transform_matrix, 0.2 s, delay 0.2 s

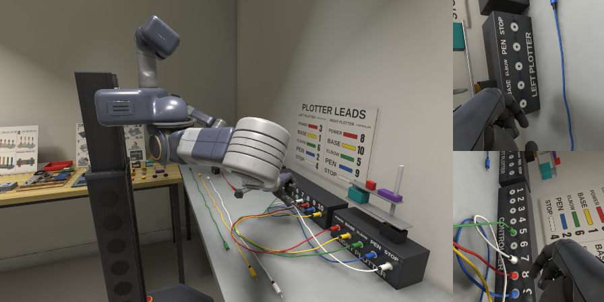R 480 -177 100, 64 -15 -75, 49 83 25, 10, tips 17 29 107, 17 65 108, 6 43 74, -10 41 66, -21 39 60. L 476 368 100, 21 64 -74, -79 56 25, 10, tips 18 -29 107, 17 -65 108, 7 -44 74, -10 -40 66, -22 -39 59. Base. Camera 41 -814 486, 29 92 -27, 95 -30 -1
right matrix: -0.590 0.494 0.639 0.480 0.533 0.833 -0.152 -0.177 -0.607 0.251 -0.754 0.100; gripper: 0.010; thumb: 0.017 0.029 0.107; index: 0.017 0.065 0.108; middle: 0.006 0.043 0.074; ring: -0.010 0.041 0.066; little: -0.021 0.039 0.060
left matrix: -0.574 -0.791 0.213 0.476 -0.531 0.557 0.639 0.368 -0.624 0.254 -0.739 0.100; gripper: 0.010; thumb: 0.018 -0.029 0.107; index: 0.017 -0.065 0.108; middle: 0.007 -0.044 0.074; ring: -0.010 -0.040 0.066; little: -0.022 -0.039 0.059
base: 0.000 0.000 0.000

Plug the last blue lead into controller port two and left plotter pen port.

right matrix: -0.463 0.662 0.589 0.478 0.633 0.713 -0.303 -0.130 -0.621 0.232 -0.749 0.100; gripper: 0.011; thumb: 0.017 0.029 0.106; middle: 0.006 0.044 0.074; ring: -0.010 0.041 0.065; little: -0.021 0.040 0.059
left matrix: -0.429 -0.898 0.098 0.473 -0.631 0.375 0.678 0.466 -0.646 0.229 -0.728 0.101; index: 0.017 -0.065 0.107; middle: 0.006 -0.044 0.074; little: -0.021 -0.039 0.059
